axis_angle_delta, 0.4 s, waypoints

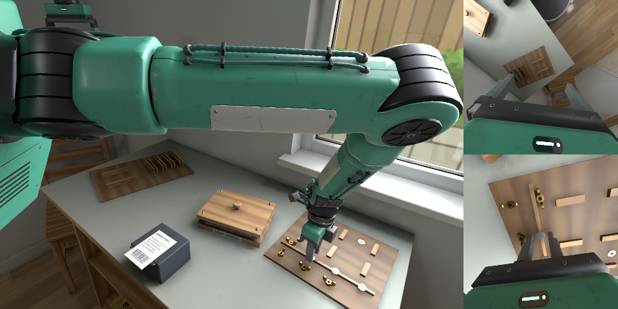R 285 -688 35, 0 1 -100, 75 -66 0, 30. L 607 19 540, 0 0 -100, 0 100 0, 110. Base. Camera -252 -444 614, 90 -1 -45, -1 -100 1

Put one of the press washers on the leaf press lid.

right position: 0.0 0.0 -0.8; rotation: -0.60 -0.70 -0.39 0.1
left position: -0.1 0.0 0.0; rotation: -0.67 -0.74 -0.03 0.1
base: 0.0 0.0 0.0
